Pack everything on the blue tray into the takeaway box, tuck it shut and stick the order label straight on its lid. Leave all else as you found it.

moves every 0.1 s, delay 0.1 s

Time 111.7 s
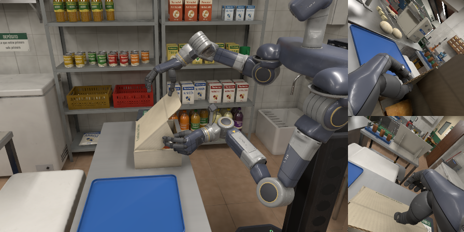C525 R490583488479598492402479497066t515506624i521587626m504587625r487588622l472589609e548558572 L497621462404513524524496597000t515463624i524450625m507449625r490457556l478458551e587641416

R519522497
R521527503e494510494 Lm501514491
R518529505e495510496
R511531503e493513493
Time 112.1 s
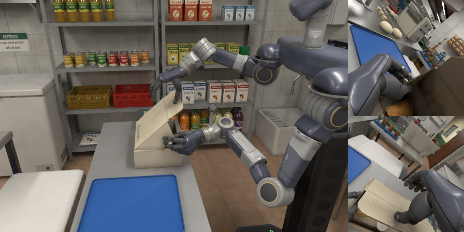C525 R496591485482598498402482491064t515508624i521587626m504587625r487588622l472589609e546558569 L497621462404513524524496597000t513463624i524450625m504449625r490458556l478458551e587641416

R504533502500500501500t500497500e491516490 Lt504478491m499511494
R496532501500500502500t500497500e490517488
R491529501499500502500t501497500e491516489 Lt505477491m499510495
R486524501499500503500
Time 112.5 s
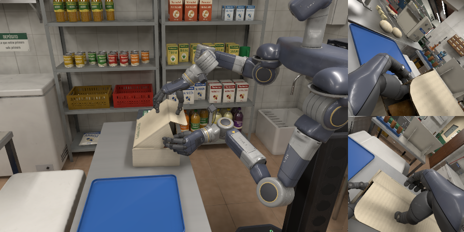C525 R497603485481598499402481491065t514507624i521587626m504587625r487588622l472589609e545563570 L496622462404514525524496597000t512464624i523451624m506450624r490457556l478458551e587641416

R482518501500500504500
R484512501t501502501 Lt505477491i498507497m497509496
R487507501t501504501
R493505502499501497500t500507501
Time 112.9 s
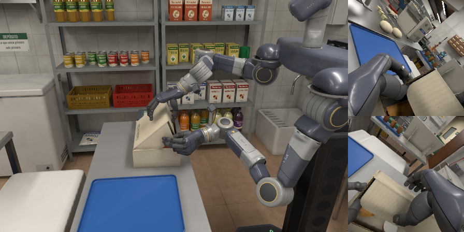C525 R491610484479598499403479490072t515500624i521587626m504587625r487588622l472589609e544567569 L496621462404514524524496597000t514464624i524451624m508450625r490457556l478458551e586641416

R498505502500501491500t501510501 Li497508497m498510495
R502503503501500488500t501511501
R505501503501500488500t501511501e491497482
R505500502500500492500t500510500e492497484
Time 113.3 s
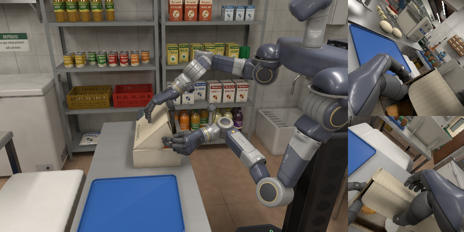C525 R490611485491600500401491490070t515502624i521587626m504587625r487588622l472589609e543568567 L496621462404513524524496597000t514464624i523450625m508450625r490457556l478458551e586641416

Rt500508500
Rt500505500i500498500m500499500r500495500l500496500
Rt500506500i500495500m500497500l500495500
Rr500496500l500497499 Lt504480492i499506497m498509495
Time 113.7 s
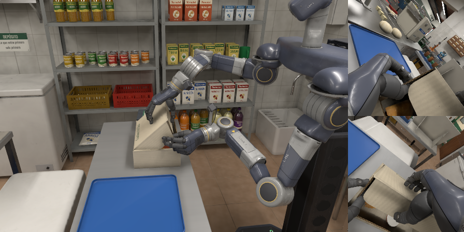C525 R491611485498600500400498490067t515506625i521588625m504588625r487587622l473587610e543567567 L496621462404513524524496597000t514464624i523450625m508450625r490457556l478458551e586641416

R500501502500500499500t500507500m500497500r500497500l499500498 Lt502492497i500503499m499504498
R501501502500500497500 Lt500501500i500499500m500499500
Rt500506500i500498500m500498500 Lt500502500i500498500m500498500
R502503502t500504500i500499500m500498500 L503502503t500503500i499497500m500497500
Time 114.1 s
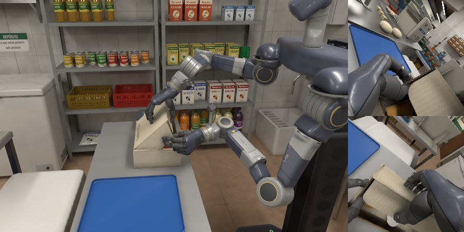C525 R491611485499600500400499490066t515505624i521586625m504587625r487582622l472583609e543567566 L496621462404513524524496597001t514465624i523450625m508449625r490457556l478458551e587641416

R503504502500500501500t500503500r500499500 L514506503t500504500i499496500m500496500
R504505502499500502500i500499500m500499500r500500499 L528510501t500507500i500491500m500489500r500500503l500501503
R505508503499500504500t500503500 L529508487t501504500m499491500r500501504
R507513503499501507500 L521503472t501499500i501494500r501503504l501502506e563517501
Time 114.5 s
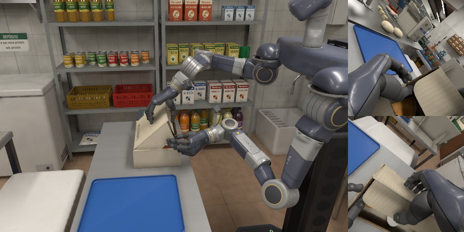C525 R492611485498600500401498490068t515504624i521587625m504587625r487582622l472583609e543567567 L502623462404514525525496597011t514470624i522444625m508443625r490458557l478458551e593643415

R508516503499501509500t500504500i500499500r500500501 L513499470497502500500m499499500r500501505l500501503e578515522
R508517503499500510500 L507495481492508501500m499500500r500501505l500500503
R507517503499500510500 L504493491489512502500r500499503l500500502
R507517503499500510500r500499500 L504493493487514502500r500500502
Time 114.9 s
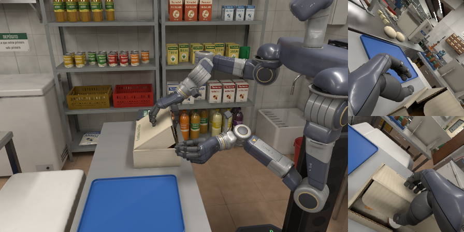C525 R494616485484599499402484491069t515503624i521587625m504587625r487583622l472583609e544570570 L509622451406515530530501595016t515469624i523438625m507437625r490460563l478460557e624649425

R508517503499500511500e494510492 L504495493486514502500r500500502l501500501
R509516503498500513500 L504495494487514502500l501500501
R510513503t500507500 L504495495487514502500
R511508503500500497500t500508501i500498500 L503494497488513502500l500501501
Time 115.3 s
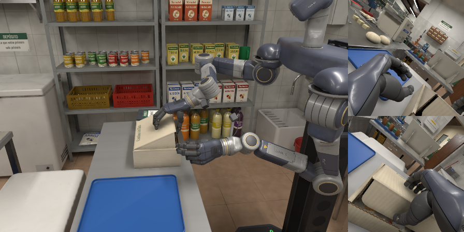C525 R496621485467594497406466491070t516503624i521587625m504588625r487583622l472583609e545575571 L510619447413520545549519585016t515469624i523438625m506437625r490460566l479460558e641645437

R511506503501500489500t500509501i500496500m500496500r500499500 L502494498488513502500
R510506503502500485500m500494500 L501496498489512502500
R508507502502500484500t500505500i500496500m500495500e492496487 L499497498489511502500
R506508502501500485500t500501500i500498501m500497500r500504500l500507500e491496486 L498497497489511501500
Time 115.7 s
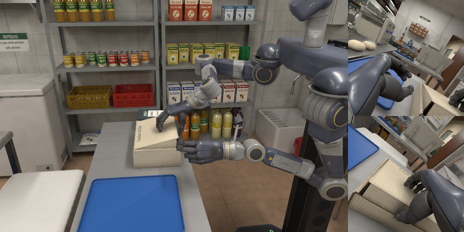C525 R500624486477597498403477490062t516510625i521586625m504589625r487583622l472583609e545575571 L511617445423527557563534569016t515469624i523438625m506437625r490460566l478461559e640646430

R505510502501500486500t499495499i500503500m500499500r500505500l501504501 L497498496489511501500
R504511502501500487500 L496499496489512502500
R503508502m500498500l500501500 L497499498490510502500
R502504502t500498500
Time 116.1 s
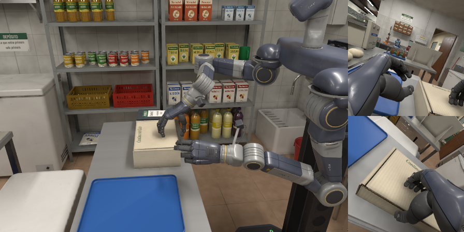C525 R503628486498600500401498490065t515508624i521587625m504589625r487587622l473588610e545574570 L510617442432535565573546551016t515469624i523438625m506437625r490460566l478461559e635648426

L501500502
Rm500497500
R502501501500500500500 L501499503500500500500
Rm500496500
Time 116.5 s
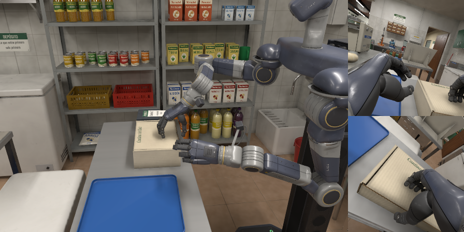C525 R503628486499600500400499490068t515506624i521588625m504589625r487588622l472590609e545575570 L509616441435537566574549546016t515469624i523438625m506437625r490460566l478461559e633648427

hold
R501500502
hold
Rm500499501
R501502502m500501500 L500501501497502500500
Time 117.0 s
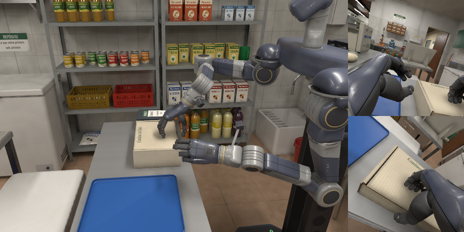C525 R503628486499600500400499490066t515506624i521588625m504585625r487588622l472590609e545574570 L509616441435537566574549546016t515469624i523438625m506437625r490460566l478461559e632648427

R502503501500500499500m500502500 L499501499494506500500
L500501499494506500500
R501503501i500499500m500502500
hold
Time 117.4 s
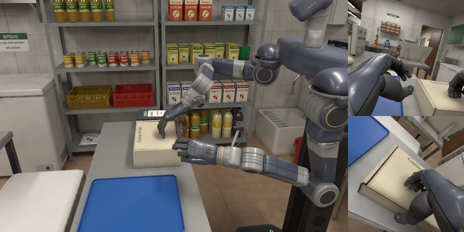C525 R503628486499600500400499490066t515506624i521588625m504586625r487588622l472590609e544575570 L509616440439541568577552538016t515469624i523438625m506437625r490460566l478461559e629649427

Rm500503501
hold
L500500503
Rm500503501 Lt501500500i501498501
Lt519492499i502485502m500492503r500500502
Rm501504501 L501501502t541474489i503454496m500473506r499499521l500501509
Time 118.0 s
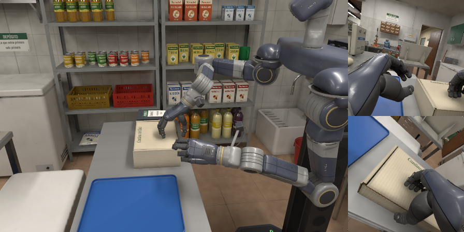C525 R503628486499600500400499490066t515506624i521588625m504586625r487588622l472590609e544575570 L509616441439541568577552538016t515469624i524438625m506437625r490460566l478461559e629649427

Ri500499501 Lt547457473i502436482m499433494r495468550l495488534
Lt528447460i501442473m498424476r493415540l485448542
Rm500504501 Lt497450459i499470481m498450477r493400504l481424518
Ri500499500 Lt492471475i500488490l486437493
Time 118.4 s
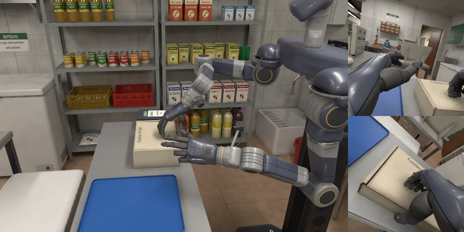C525 R503628486499600500400499490067t515506624i521587626m504587625r487588622l472590609e544575570 L509616441439541568577552538040t569427599i527372611m506371622r485424619l473446597e629649427

Lt494488489i500493493m499491491l496466482
Lt495496498r500494494l500488491
R502500504t500507500i500496499m500495500r500494500l500495500 L499501503498502500500l500494494
R503490508500500500500t500513500i500490499m500488500r500488500l500489500 L494502504493507501500
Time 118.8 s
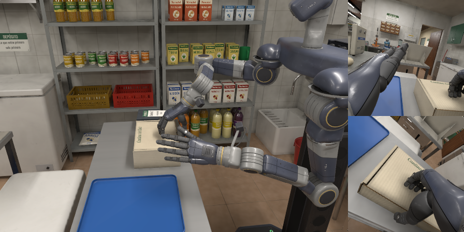C525 R503628486499600500400499490067t515506624i521587626m504587625r487588622l472590609e544575570 L509616441439541568577552538029t560397574i527357598m504348603r482356599l460379588e629649427

R503482515499501504500t500512500i500489500r500488500l500489500 L491503505489512502500
R504487526499501510500t500502500i500498500m500500499r500495500l500496500e508495512 L490503506487514502500
R505496535499501516500t501512498i500493499m500498499r500497500l500497500 L490503507487514502500
R505502540498500518500t500502500i500496500m500496500 L490503507487514502500
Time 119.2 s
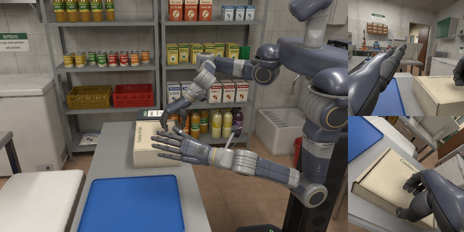C525 R504623492492600500401492491045t515517624i521577625m504578625r487576622l472578609e549573576 L505618442449550570580557518029t556396574i527356597m504347602r482356598l460379588e618649428

R505504541498500518500t500501500m500496500e526511527 L490504507487514501500e471498497
R504504540499501518500t500503500i500499500m499500500e527511524 L489504506487513501500e457492494
R504504539499501518500t501518496i500492498m500497499e530515523 L489504506486514501500
R503506540499501518500t500500501i501500500m500500501e535522521 L489504506487514502500
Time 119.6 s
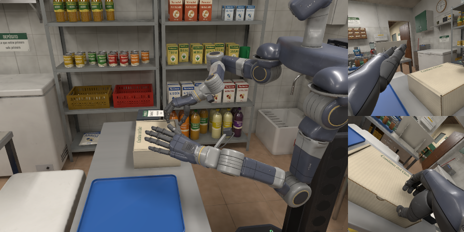C525 R505623508465594498407465492038t515522624i521573625m504575625r487574622l472576609e565577592 L501620444462562568579560490029t556396574i527356597m504347602r482356598l460379588e603647426

R502506539499501518500t499493501i500503501m500499501e537525517 L489503506487513502500l500498497
R502507536499501518500e537530511 L490503507487513502500
R501507532498501519500m500499500e536533506 L490504507487514502500
R500507529498501519500 L490504507487514501500
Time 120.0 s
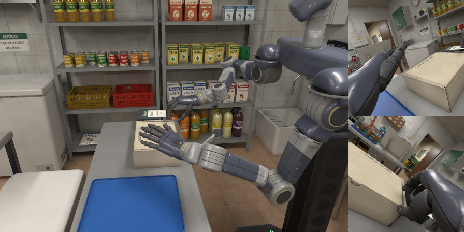C525 R505625524442581497419442494037t515522624i521573625m504574626r487574622l472576609e588587602 L496622446474574562572558461029t556396574i527356597m504347602r482356598l461379588e589643423

R500507526499501519500 L489504507486513501500
R500507525500500519500 L489504507487513502500
R500508524500500519500e519530489 L490504507487514502500
R499509524499501519500e509527488 L491504507487514502500
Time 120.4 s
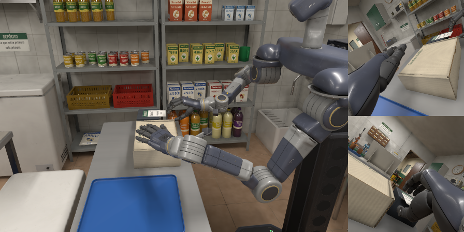C525 R504627535422562497438422496038t515521624i521573625m504574625r487574622l472576609e610600602 L491624448484585550560549437029t556396574i527356597m504347602r482356598l461379588e576636420

R499510523498501519500 L490504507487514502500
R499510522499500519500 L490504508487513502500
R498510522499500519500 L491504508487513502500
R498510522498501518500 L491504508487514502500
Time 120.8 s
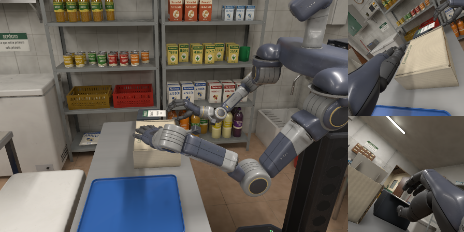C525 R502630544408538497462408498038t515521624i521573625m504574625r487574622l472576609e615607598 L487626450491593535543536417029t556396574i527356597m504347602r482356598l461379588e566627418

R499509519498500516500 L492503507489512502500
R500505511499500509500 L497502504494506501500
L501501502
hold
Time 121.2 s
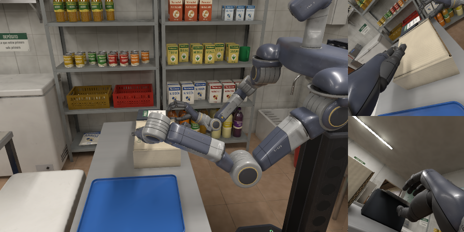C525 R501633551402517496483402500038t515521624i521573625m504574625r487574622l472576609e611612596 L483628452494597522528523407029t556396574i527356597m504347602r482356598l461379588e559619418

L502500501500500500500
hold
hold
L502500502
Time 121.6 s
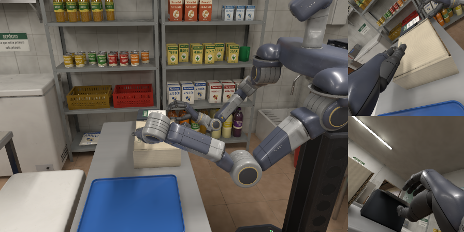C525 R501633551402517497483402500038t515521624i521573625m504574625r487574622l472576609e611612596 L483627452494597522528523407029t556396574i527356597m504347602r482356598l461379588e559619418

hold
R502500501
hold
hold
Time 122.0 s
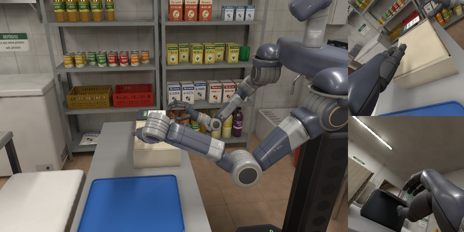C525 R501632551402518497482402500038t515521624i521573625m504574625r487574622l472576609e611612596 L483627452494597522528523407029t556396574i527356597m504347602r482356598l461379588e559619418

R492501501t500501500i500498500m500498500r500498500l500499500
R484500501t500510500i500490500m500490500r500489500l500490500
R481501500t501504500i500498500m500499500r500494500l500493500
R482501500t502517496i500492498m500496498r500494500l501494500
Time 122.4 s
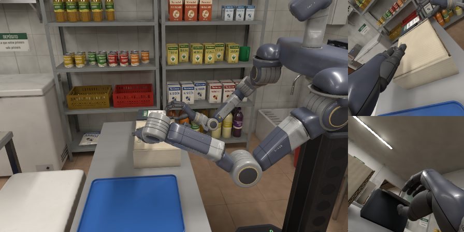C525 R497632551402518497482402500027t515526624i521568626m504568626r487568622l472570609e609613596 L483627452494597522528523407029t556396574i527356597m504347602r482356598l461379588e559619418

R490501501t500503500i500495500m500495500r500496500l501496500
R498501502i500496500m500496500
Rt499497502i500498501m500496501l500498500
Rt501510497i500494498m500497499
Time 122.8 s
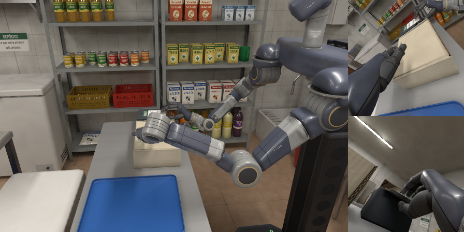C525 R492632551402518497482402500018t515531624i521563625m504564625r487563622l473565609e605614595 L483627452494597522528523407029t556396574i527356597m504347602r482356598l461379588e559619418

Rt500502500i500497500m500496500r500495500l500496500
Rt500502501i500497501m500495500r500494500l500495500
Rr500494500l500495500
Rt500502501i500495500m500495500r500494499l500494500
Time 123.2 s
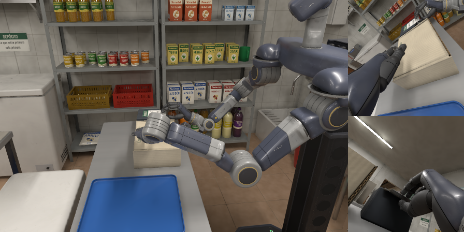C525 R492632551402518497482402500010t515534624i521559626m504559625r487558622l473561609e605614595 L483627452494597522528523407029t556396574i527356597m504347602r482356598l461379588e559619418

Rt500505500i500493500m500495500r500494500l500494500
Rt500505500i500493500m500495500l500494500
Rt500506500i500498499m500497500r500500499
Rt500505499i500495498r501497499l500497500
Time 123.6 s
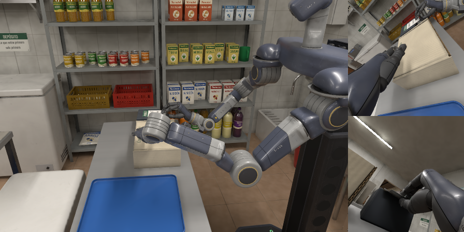C525 R493632551402517497483402500000t515539625i521554627m504554626r487553623l472554610e605614595 L483627452494597522528523407029t556396574i527356597m504347602r482356598l461379588e559619418

Rt501514495i499489496m500496498r501497499l500496500
Rt503527486i499482492m501492495r501496498
R501501501t505537478i498477489m501489494r501494497
R502495502i500478488e495504497
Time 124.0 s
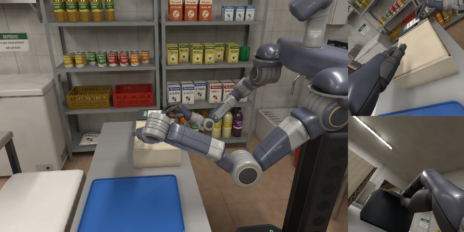C525 R492632550402517497483401500000t515542624i518551626m504552625r488552621l472550610e605614595 L483627452494597522528523407029t556396574i527356597m504347602r482356598l461379588e559619418

R503486503t506537478i500476488m500490495r500496498e498501500
R505477502500499498500t506536479e501494504
R506471501501499496500m501489495r500498499
R506471494501499495500
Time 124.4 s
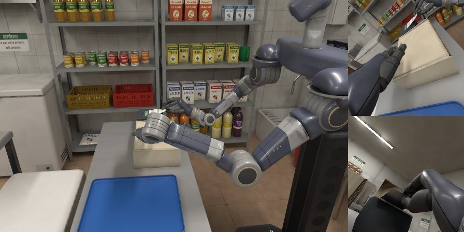C525 R493624550402520496480402499000t516544623i521552626m503553625r488548620l472549610e608611596 L483627452494597522528523407029t556396574i527356597m504347602r482356598l461379588e559619418

R505474484500498495500
R505481471500498495500
R504486460500498495500
R504489455500499495500
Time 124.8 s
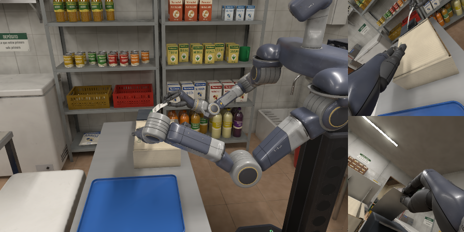C525 R495614540404528494472404498000t516544623i522552626m505553626r488548620l472549610e611608598 L483627452494597522528523407029t556396574i527356597m504347602r482356598l461379588e559619418

R503491454500499496500t504534480i497474487m500488493r500499500
R501494454500499497500
R498497455501499498500e454528471
R495500455e452527465
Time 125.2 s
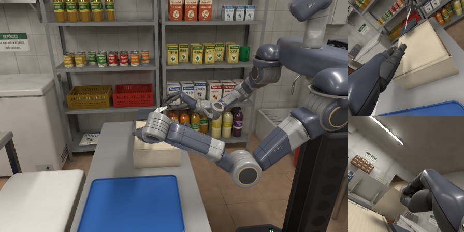C525 R495610519406533492467406498000t515544623i521552626m502552625r488548620l472549610e602618591 L483627452494597522528523407029t556396574i527356597m504347602r482356598l461379588e559619418

R493502454500500500500r501499500e453528458
R492503454e456526454
R493504457e460520455
R497503474e473511469
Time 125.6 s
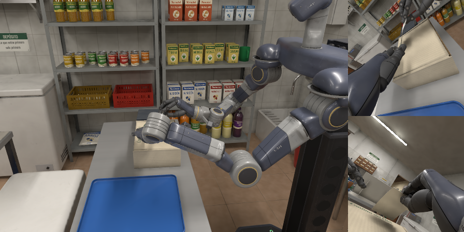C525 R491611498406534493466406497000t516544623i521552626m502552625r489547620l472549610e586629578 L483627452494597522528523407029t556396574i527356597m504347602r482356598l461379588e559619418

hold
hold
hold
hold
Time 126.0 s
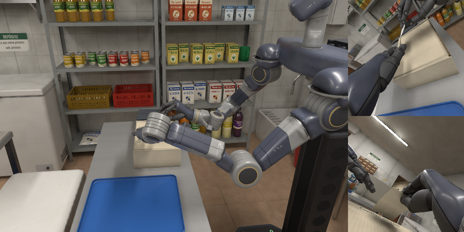C525 R490611493406534493466406498000t516544623i521552626m502552625r489547620l472549610e582631572 L483627452494597522528523407029t556396574i527356597m504347602r482356598l461379588e559619418

R501501502t504533481
R502505502
R504513503
R507518504
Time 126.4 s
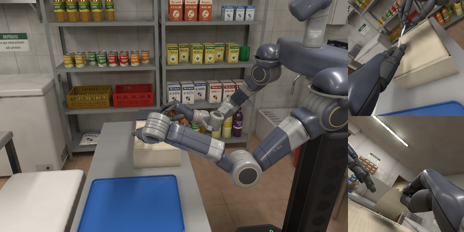C525 R490612493406534492466406497000t516544623i521552626m502552625r489547620l472549610e582631572 L483627452494597522528523407029t556396574i527356597m504347602r482356598l461379588e559619418

R510518504
R512517503
R513517503
R512516503
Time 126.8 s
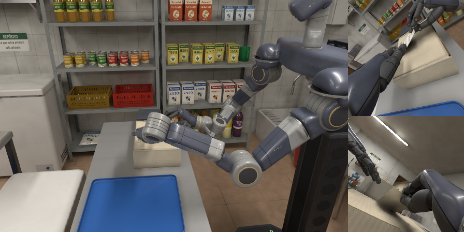C525 R494620494406534492466406497000t516544623i521552626m502552625r489547620l472549610e585632573 L483627452494597522528523407029t556396574i527356597m504347602r482356598l461379588e559619418

R510514503
R507510503t503533481i497473486m503487493
R504505502
R502502502
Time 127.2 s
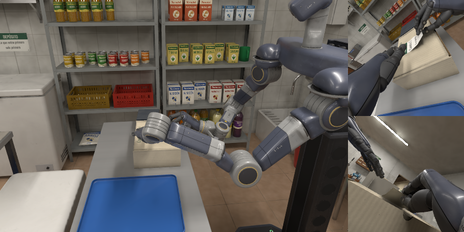C525 R497625494406534492466406497000t516544623i521552626m503552625r489547620l472549610e587632574 L483627452494597522528523407029t556396574i527356597m504347602r482356598l461379588e559619418

hold
hold
R501499502t501518492i498486494m501493496 L504505515
R500498502t499500500i500499500m500499500 L506509528
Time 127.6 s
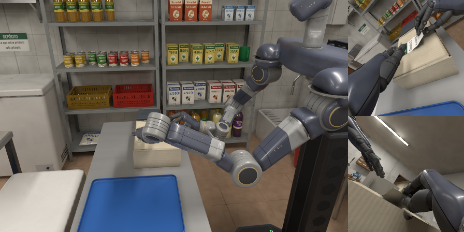C525 R497625494406534493466406497000t516543623i522552626m503553625r489547620l472549610e587632574 L483628452494597522528523407029t556396574i527356597m504347602r482356598l461379588e559619418

R500498503t500499500i500501500m500502500r500502500l500502500 L507511533
R501497502t500498500i501503500m500503500r500504500l500503500 L507512531
R501497502t500497500i500505501m500504500r500505500l500504500 L507513527
R500497501500500499500t500491500i500511500m500507500r500509501l500512500 L507514523
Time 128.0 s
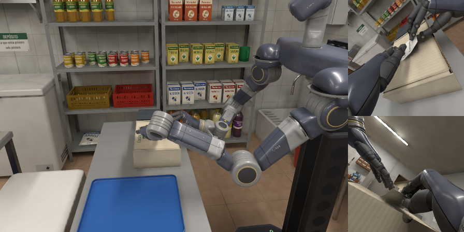C525 R496624494406534492466406497000t515541624i522555626m503555625r489550620l472552610e587632574 L485632466494597522528523407029t556396574i527356597m504347602r482356598l461379588e561623423

R499498502501500492500t500484500i500515500m500511500r499514501l500517500 L505515515
R498499502501500485500t500483500i500509499r499513501l500512500 L504517507
R498500502501500483500t500486500i500503499m501505500l500507500e488505488 L503516502
R499501502502500482500t499491500r500504501 L502514500
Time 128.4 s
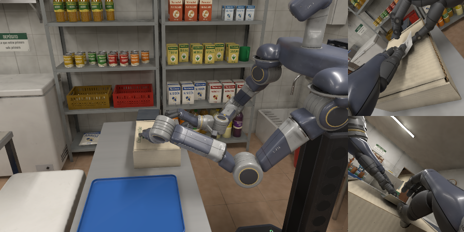C525 R495623494413548493452412497028t516524624i522568626m503566625r488564621l472567610e588633573 L487639471494597522528523407029t556396574i527356597m504347602r482356598l461379588e564626425

R499501503502500482500 L501513499
R499501502501500482500t499497501 L502514498
R500502502501500481500t499498501e466490488 L502512499i500501501
R501502502502500481500t499499501i500499500 Li500503504
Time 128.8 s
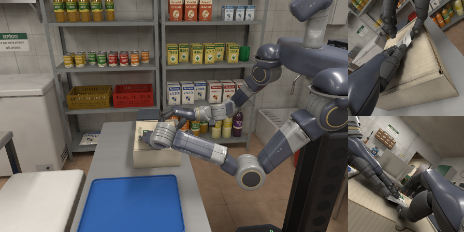C525 R494624494429570494430428495030t515522624i521567626m504567625r488567622l472569610e583633571 L487642470492597524527526407032t556396574i527354593m505343597r482352594l461379587e566628425

R503502502502500483500t499498501 Li500504504r500504504
R505501502501500484500 Li499503504m499504506r500504505l499498497
R509500502501500488500t499497500 Lt500501501i499504504m499505506
R513498502501500491500 Li499505506m499506507r499504505l499498496
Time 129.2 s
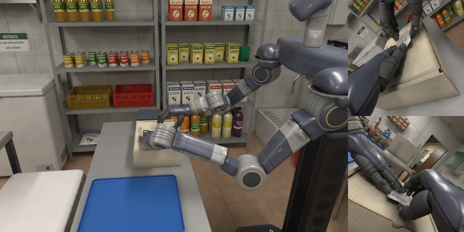C525 R495625494448585496415448493026t515525625i521566626m504567625r488567622l472569610e573628569 L487643470492596525526527407032t556396574i528354593m505342597r483352594l461378587e567628425

R514496504500500493500t499500500e480490493 Lr499506507
R513494504500500495500t500504500 Li499505506m499508509r499506507l499498496
R514487504t501505500 Li499506506m499508509r499506507
R515482503 L502508499i499506507m499508510r499507507l500498498
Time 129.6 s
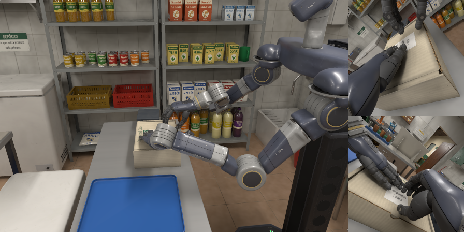C525 R502622495456590496411456493027t515525625i521566626m504567625r488567622l472569610e569626569 L487642470491596526526527407032t556396574i527355595m505344598r483353595l460378587e567628425

R510487503 Lm499508510
R504497502500500499500 Lm499510510r499507507
Li499506506m499510510l500499498
Lm499510510r499507507
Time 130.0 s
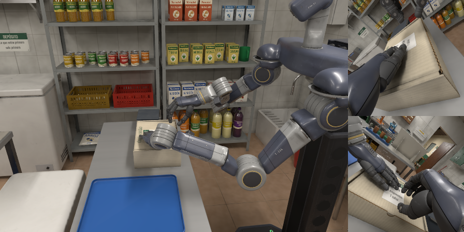C525 R505617495456590496410456493024t515527624i521566626m504567625r488567622l472569610e566624568 L487642471491596526526527407031t556396574i526356596m504345600r482355596l460376585e567628425

Li500506506r499507508
Lm499510511l500499499
hold
R499502502 Lm499510511
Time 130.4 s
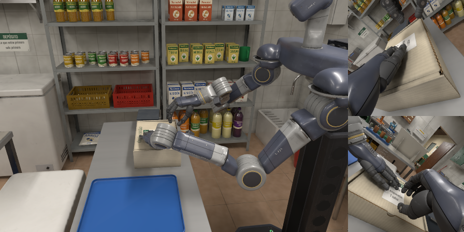C525 R505617495456590496410456493024t515527624i521566626m504567625r488567622l472569610e566624568 L487642471491596526526527407030t556396574i527357597m504345600r482355598l461377586e567628425

Lm499511511l499499498
hold
hold
R506495509500500501500t500492500i500508500m500508500r500508500l500508500 L502502499r500506506l500499499
